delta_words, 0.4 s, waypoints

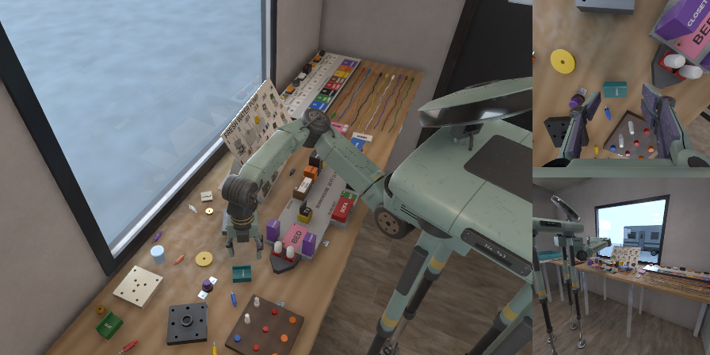R -65 906 654, 1 100 0, 100 -1 4, 65. Base. Camera 1814, 0 69 73, 100 0 0

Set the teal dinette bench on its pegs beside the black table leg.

R left 13 down 31 near 20 ccw 1 B500500500
